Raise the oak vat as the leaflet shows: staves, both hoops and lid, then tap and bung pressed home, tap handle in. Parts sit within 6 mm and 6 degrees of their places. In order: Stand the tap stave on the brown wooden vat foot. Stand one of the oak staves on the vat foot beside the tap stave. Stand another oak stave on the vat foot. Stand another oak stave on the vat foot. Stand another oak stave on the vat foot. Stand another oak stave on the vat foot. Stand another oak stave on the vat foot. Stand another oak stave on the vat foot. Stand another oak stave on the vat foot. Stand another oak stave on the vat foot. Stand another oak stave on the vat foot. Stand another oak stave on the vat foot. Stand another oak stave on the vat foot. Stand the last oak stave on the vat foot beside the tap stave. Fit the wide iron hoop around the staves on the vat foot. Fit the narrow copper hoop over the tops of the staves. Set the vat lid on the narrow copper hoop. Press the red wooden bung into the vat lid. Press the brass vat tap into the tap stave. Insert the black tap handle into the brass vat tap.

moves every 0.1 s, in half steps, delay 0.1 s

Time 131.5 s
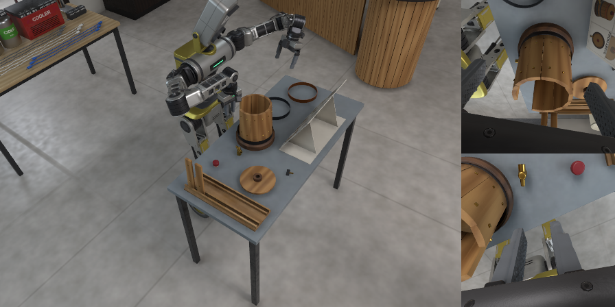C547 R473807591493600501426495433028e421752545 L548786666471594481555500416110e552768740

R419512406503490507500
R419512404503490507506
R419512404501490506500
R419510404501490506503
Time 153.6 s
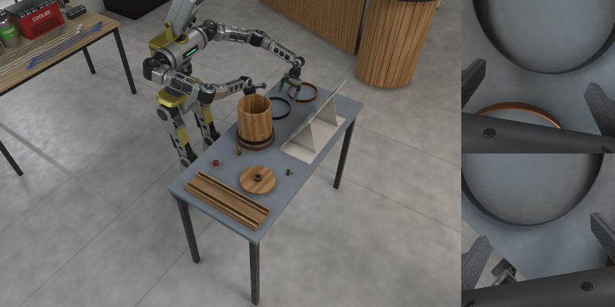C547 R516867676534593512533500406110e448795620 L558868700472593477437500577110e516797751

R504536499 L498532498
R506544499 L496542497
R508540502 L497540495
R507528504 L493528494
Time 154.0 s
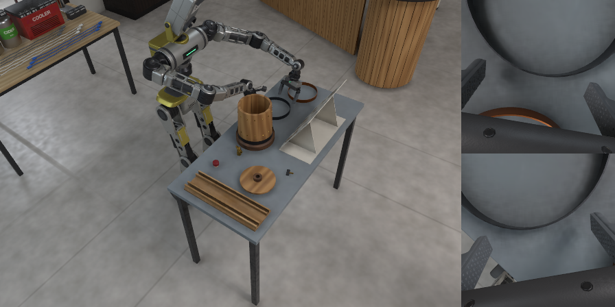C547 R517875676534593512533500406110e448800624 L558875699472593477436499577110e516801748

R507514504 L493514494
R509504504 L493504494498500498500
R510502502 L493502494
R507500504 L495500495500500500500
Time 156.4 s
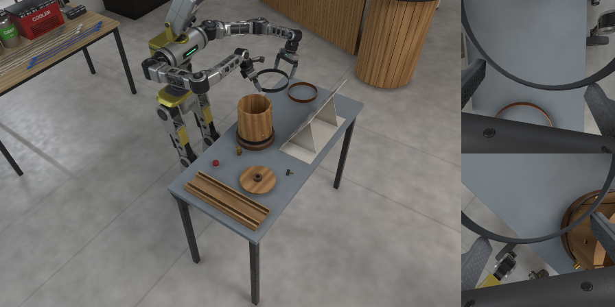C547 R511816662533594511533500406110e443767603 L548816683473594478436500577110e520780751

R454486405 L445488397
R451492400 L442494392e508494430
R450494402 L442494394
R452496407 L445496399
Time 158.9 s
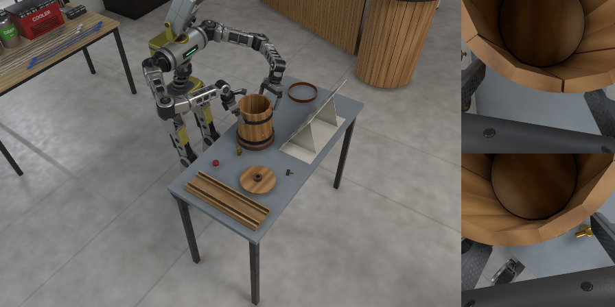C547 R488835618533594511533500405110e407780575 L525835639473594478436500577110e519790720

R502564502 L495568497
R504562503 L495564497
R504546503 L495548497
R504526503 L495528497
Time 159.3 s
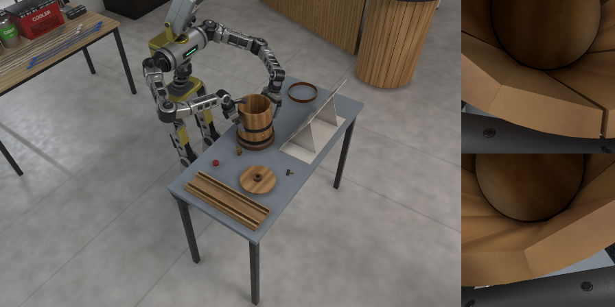C547 R488848618533594511532500405110e407785576 L525847639473594477436501577110e518794720

R503512505 L495514497
R504506503 L495508497
R504502503 L495504497
hold
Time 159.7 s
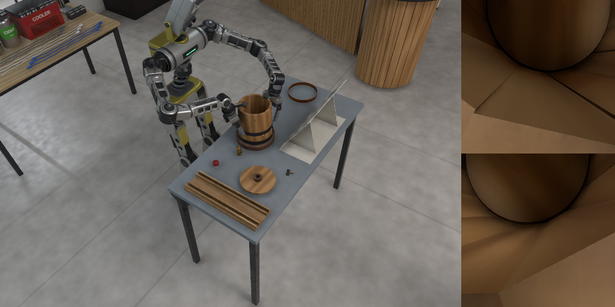C547 R488852618533594511532500405110e408787577 L525852639474594477436501577110e517796720

hold
R500500502 L496500497
R496500499 L500500500
R492500498 L504498503
R490498498 L507496506
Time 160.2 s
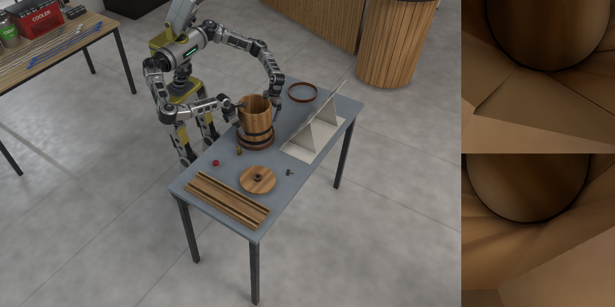C547 R487852618534593511533500405110e407787576 L525852639473594477437501577110e517796720

R492490498 L507488507
R493478496 L509476508
R489456496 L512450511502500498500
R483432494e486460489 L516424513507500493500
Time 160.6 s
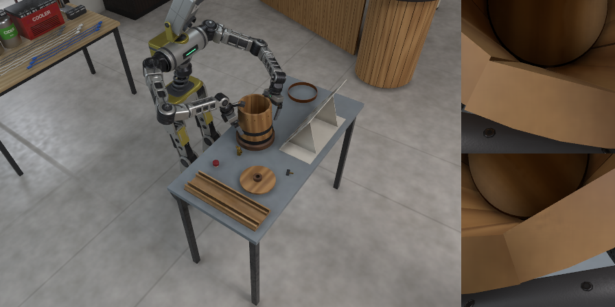C547 R485849617534593512533500406110e404785575 L527848640473594477437501577110e518793721

R485406493 L514394511516500481500
R491386496 L511376508524500472500
R496376499 L505378503524500470500
R502378500 L502400502522500474500
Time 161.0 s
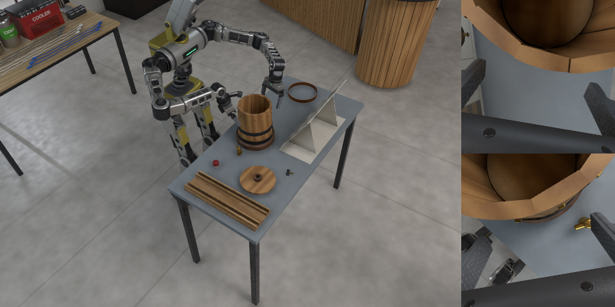C547 R483827616534593512533500405110e402774573 L530825643488599489437500577110e520779717

R508392502 L502448502516500481500
R507412504 L502492500510500490500
R504460503 L502510500505500495500
R502506500
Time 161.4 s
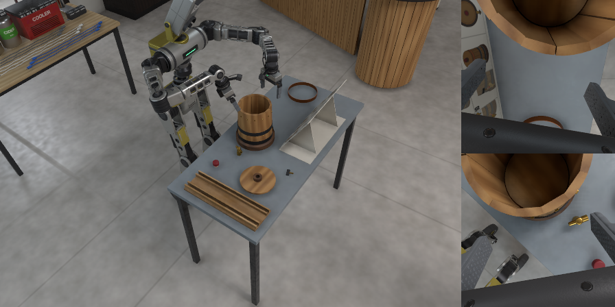C547 R484806617534593512533500406110e404766574 L530816643500600499437500577110e520774713

R502518500
hold
R500502500
hold
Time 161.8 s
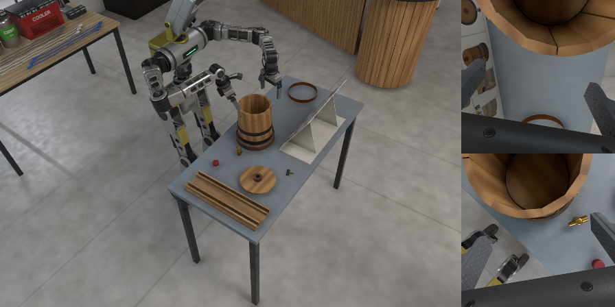C547 R484808617534593512533500406110e404767574 L530816643501600500437501577110e520774713

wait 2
B501500503
B504500511
B507500524
B510500537
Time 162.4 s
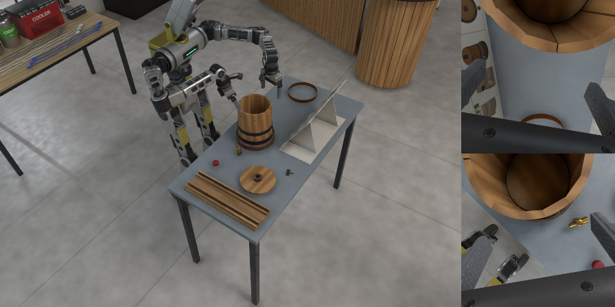C547 R485808617534593512534500406110e406767573 L531816644501600500436501577110e520774715

R504500501e498490500 L502500502 B513501548
R502500502e504492503 L502500502 B517501557
B519501565
B520501571
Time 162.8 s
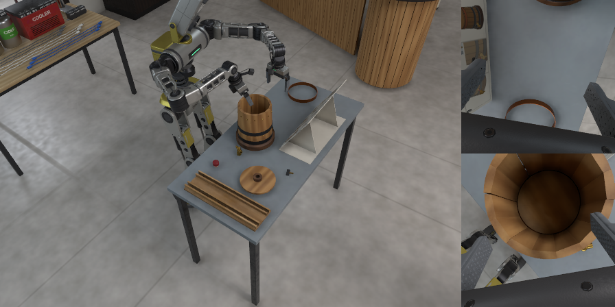C547 R500808626532593516546500411110e427766572 L541816659501600500426501567110e521774727

R502500500 L500500502 B521502575
B522502577
B521501577
B520501575
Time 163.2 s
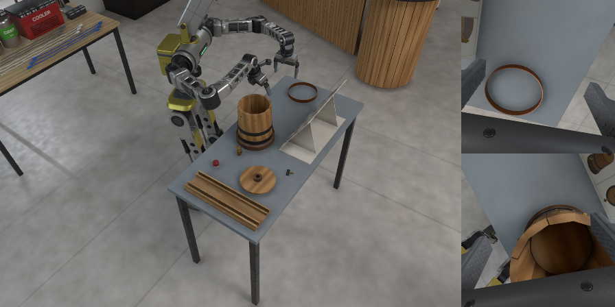C547 R524808647527593524567500426110e471766578 L556816690501600500411501547110e518774753

B519501570
B518501563
B516501554
L500500498 B513501545
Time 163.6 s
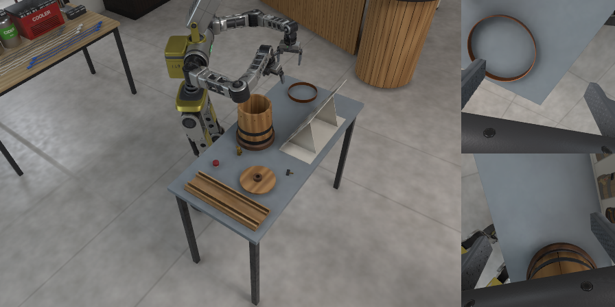C547 R538808668521593529581500441110e499766588 L561816716501600500404501528110e512774770

R498498498 B509501533
B505500521
L498498498
R498500498 L499498496
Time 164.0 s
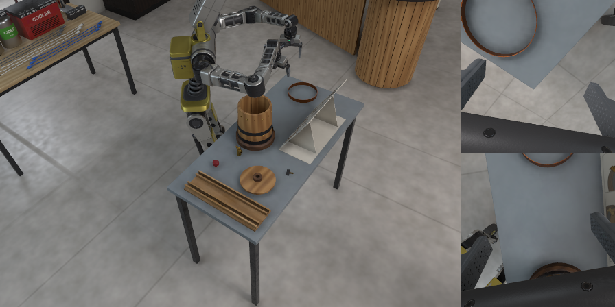C547 R543808678519593531586500448110e509766594 L562816728501600500402501519110e509774775

R498500498
hold
hold
hold
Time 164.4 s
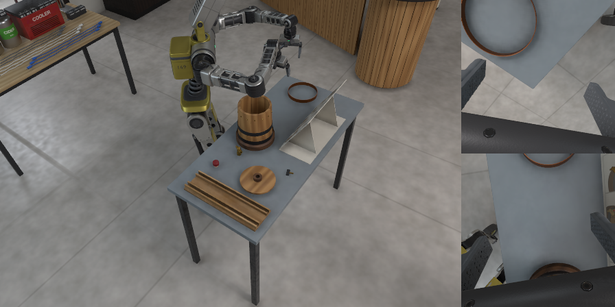C547 R543808677519593531586500448110e508766593 L561816727501600500402501519110e509774775

hold
R497490504 L500492500498498500500
R494484511502500498500 L502486502496496499500
R484506527508500491500 L510500510494492499500
R479542545518502481500 L520524520492488498500
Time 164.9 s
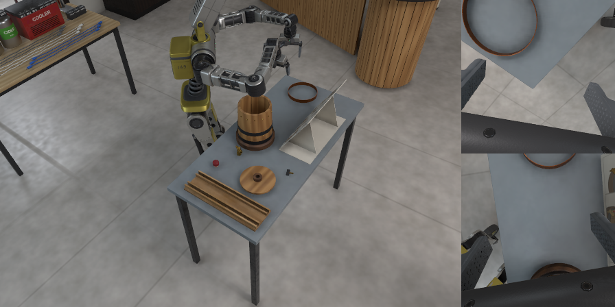C547 R542806679520593532585499448110e509766594 L562814727501600498402501517110e508774776

R484570550528502471500 L526548524488484498500
R494582548536502464500 L524562523486482497500
R514588540536500464500 L524572521486482497500
R538592532531498466500 L524576521486482497500
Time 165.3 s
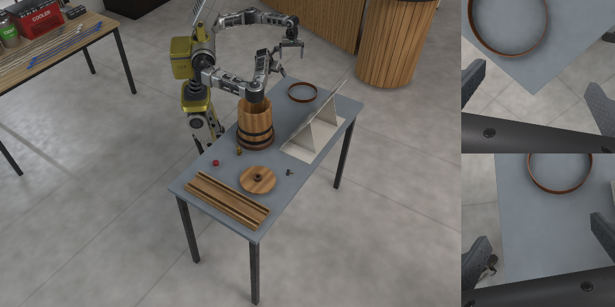C547 R540819688537580547584493446110e507776591 L566823732503600491400503507110e507778778

R563590521521496476500e487572505 L525578526486480497500
R580586516509494486500e504540521 L525576526486480497500
R591580514495492497500e526510544 L526576524486482499500
R593578513482488509500 L524576521486482499500
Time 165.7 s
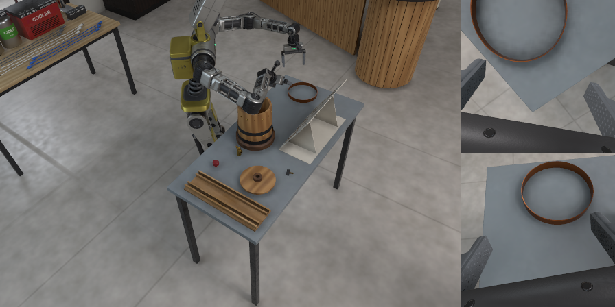C547 R554840694548565559584486448110e507791596 L573842737507598480401505490110e504789780

R590570510474488519500e547478581 L521572518486482499500
R580562508469488524500e538506593 L519566518486484499500
R562560508468486526500e527522599 L516560513488486500500
R544556507472486527500 L511552508490488500500
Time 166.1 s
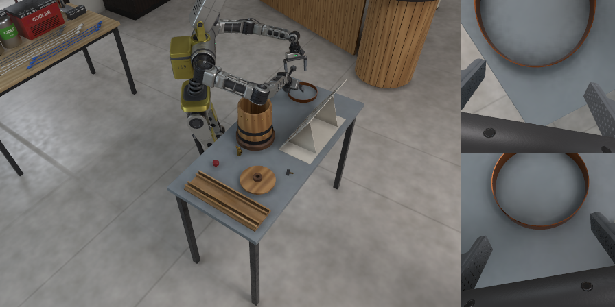C547 R570853696535579551590488457110e514790609 L577855741509596472402503479110e503795778

R534552503474488525500 L507546506492490500500
R522544500478492520500 L504538503494492501500
R510534500485494513500 L502526500
R504522499 L502514500498498500500
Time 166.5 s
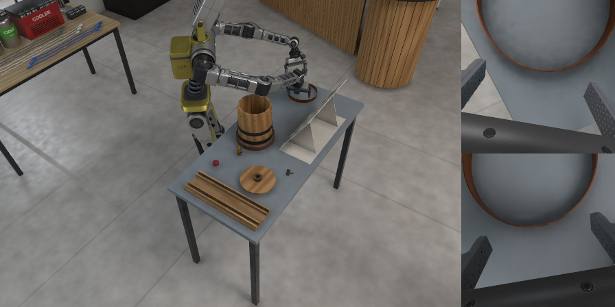C547 R577865697514592537594499467110e517794631 L578866742510594466404500471110e503799775

R500510498498500502500 L500506500
hold
hold
R504518501498500498500 L500518498
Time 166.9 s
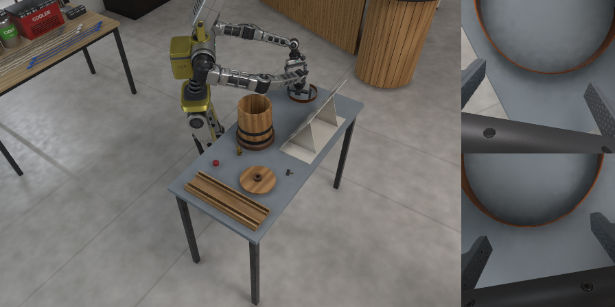C547 R578868697511593534595501468110e517795636 L578867742511593466405500470110e503800774

R505534503 L501536496
R505544507 L502544492
R505538507 L504538493
R502528509 L502528492
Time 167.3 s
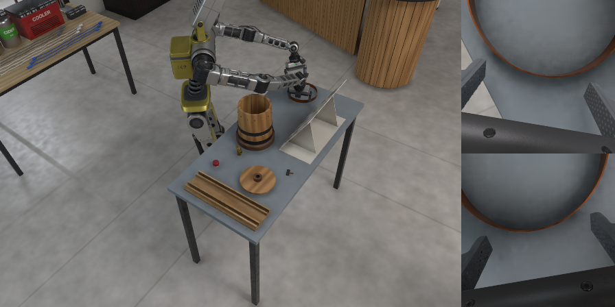C547 R578875698512593534595500468110e515799643 L579875741511593466404500470110e504803768

R502514509 L504514493
R502506509 L504506493
R503502507 L504500491
R502500509 L502500492502500500500
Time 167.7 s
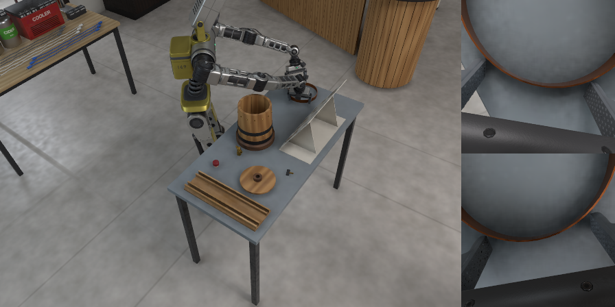C547 R579878700512593534595500468110e514800649 L579878740511593466405500470110e505803764

R501500506 L501500494
L499500494
hold
hold
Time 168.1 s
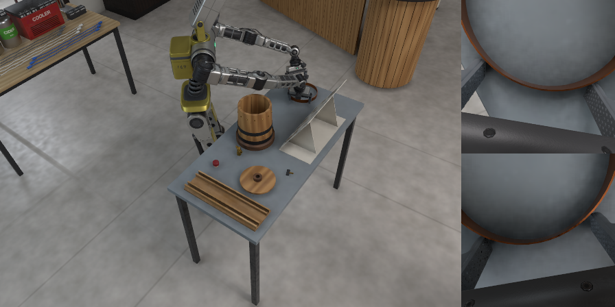C547 R579878700512594533595499468110e513800650 L580878739511594467405500470110e505803764

R499494506 L500494492
R499488506 L498488491
R494472499 L495474485
R487458491 L486460477
R476446477 L477448463
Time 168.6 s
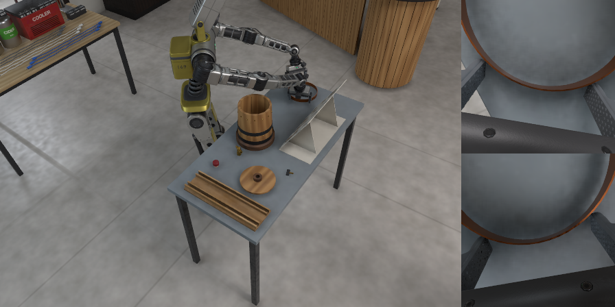C547 R579875699512594533595499468110e515799646 L579875739511594467405500470110e505803767

R466440467 L465440452
R454430454 L455430440
R446422444 L447424430
R441418437 L444420423
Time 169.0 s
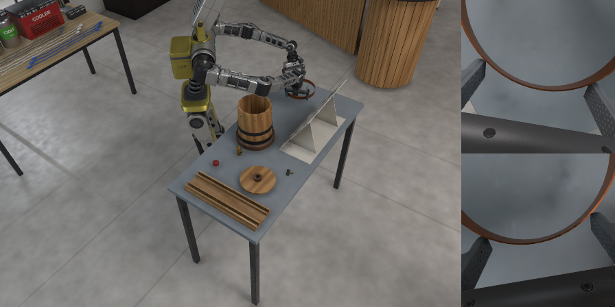C547 R571861690512594532595499467110e517788617 L571861729511594468405501469110e501798780

R439418437 L442420421
R441418437 L442418421
R441418437 L442418423
R439418437 L442418421
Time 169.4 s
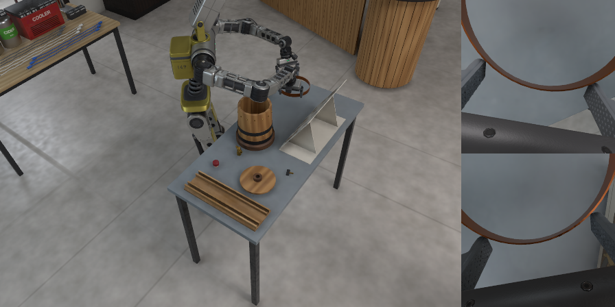C547 R559844675513594532594499467110e510778596 L559844714511594468405501469110e502793782

R439420437 L442418421
R439420437 L442418421
R439418437e438462432 L442418423e516484483
R439424437502496500500 L441424421e526472460
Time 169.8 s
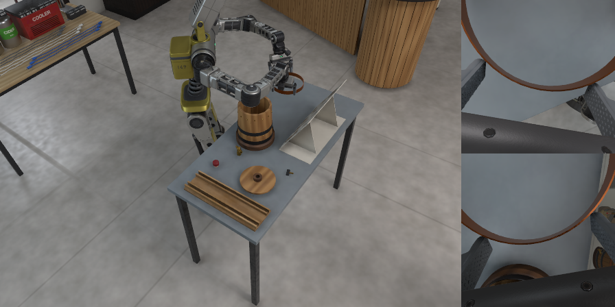C547 R548829662513594533594499467110e501773584 L549830701511594468405501469110e505789779

R438434434502494500500 L439432418498500502500e528468453
R437450428502492500500 L434446411496496499500
R436466424502488502500 L427462408496494499500
R434480421502486502500 L423476405496492501500
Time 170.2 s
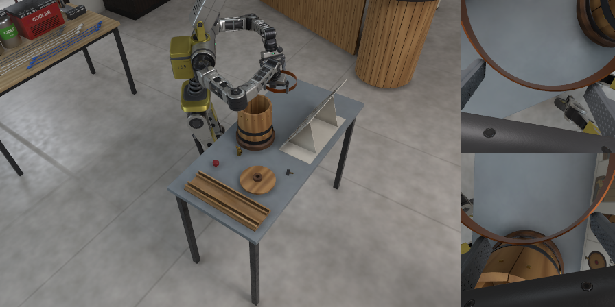C547 R534815644512594533595498469110e481768568 L534815683512594468406501467110e511782766

R433488417504484501500 L420486400496490501500
R433494415504482501500 L419492398496488499500
R433496417502482500500 L419494398496488499500
R434498421502484502500 L422496403496490499500
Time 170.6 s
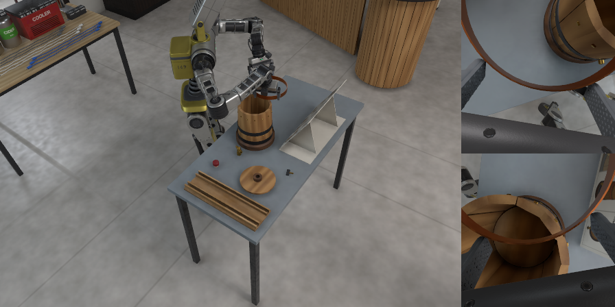C547 R521812624509594534598499479110e458771560 L517813663515594469409501458110e515779747

R437502426502484502500 L427498408496490499500
R445506440502488500500 L439502420496494499500
R454508454502492500500 L453506438496498499500
R469508473 L470506455496500501500
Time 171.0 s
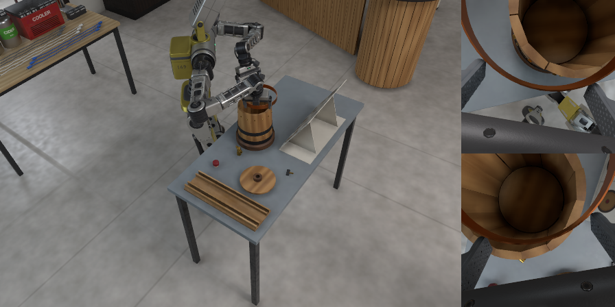C547 R511812610506594534599499486110e443772559 L503813648518594471413501451110e514778732

R480508488 L483506472
R488506498504496503500e491506502 L493502482496502499500
Re498510502 L498500489
hold
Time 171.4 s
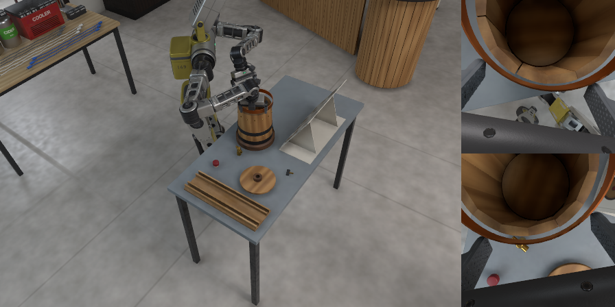C547 R506814604505594534599499487110e437774560 L499814643518594471413501450110e512778725

R496500509502496500500
hold
R491504513500496498500 L497504495495502497500
R487508516499494494500 L490512500493502493500
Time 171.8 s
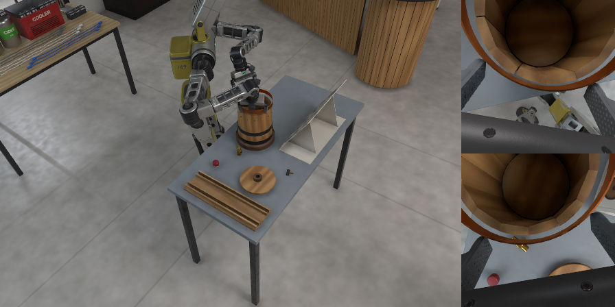C547 R506814604506594534599499487110e437774560 L499815643518594470413501450110e512778726

R487512516499494494500 L490516500493502493500
R490518510 L495516497
R499516506 L504512491
R504508503 L509504487
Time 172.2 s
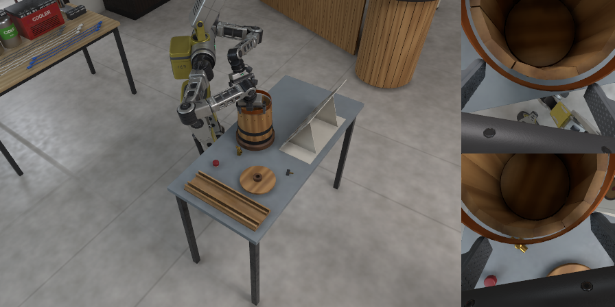C547 R505816605509594532599495487110e434775560 L497818644521593469414503450110e512779727

R501504504504496503500 L506500489498502500500
R499510506505496505500 L504500491502502502500
R496514507507496507500 L502502492503502505500
R496514507509496508500 L501502494503502507500
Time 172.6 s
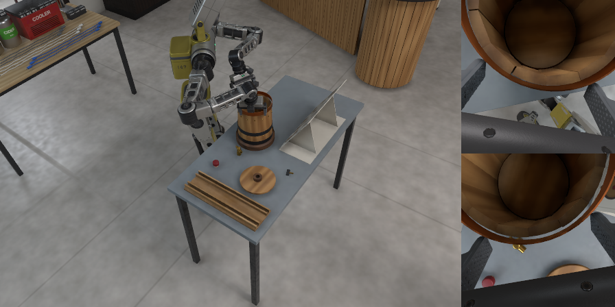C547 R506818604508594533599496487110e435774560 L498819643520593470414502450110e512779726

R496516509507496506500 L501508494
R496522509 L501518494
R494524511 L499522496
R494520511 L499518496
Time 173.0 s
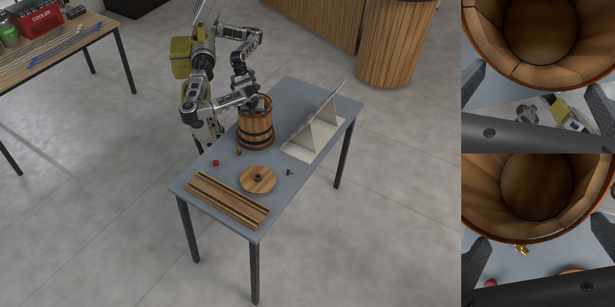C547 R506822604505593536599500487110e435774560 L498822643517595472414501450110e512781725

R496514509 L501514494
R496510509 L501508494
R496506509 L501504494
hold
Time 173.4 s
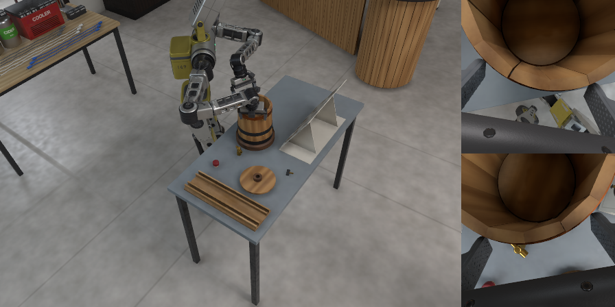C547 R506825604505593536599500487110e435774560 L498825643517595472414501450110e512782726

hold
R495502505 L499498496
R494502501 L498498500
R495502497 L495498503
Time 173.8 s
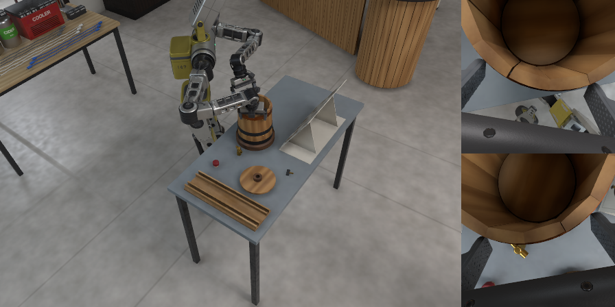C547 R505825604505593536599500488110e435774560 L497825643517594472414500450110e512782726

R495500493 L494498507
R498490491 L496490507
R500476492 L496476507
R499454484502498500500 L495452515
